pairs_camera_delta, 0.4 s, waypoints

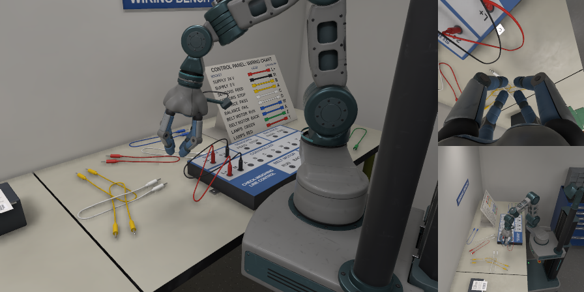R -104 3 842, -22 92 33, -63 12 -77, 23, tips 0 -21 158, 21 0 157, 0 21 157, -21 0 158. Base. Camera 1317, 0 -91 -41

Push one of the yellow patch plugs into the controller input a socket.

position x=-30 y=+25 z=-33 rotation rx=+0.1 ry=-27.3 rz=-12.3 grip=+1 thumb thumb_x=+0 thumb_y=+0 thumb_z=+0 index index_x=+1 index_y=+0 index_z=+0 middle middle_x=+0 middle_y=+1 middle_z=+0 ring ring_x=+0 ring_y=+0 ring_z=+0 | base forward=+0 left=+0 turn_left=+0.0
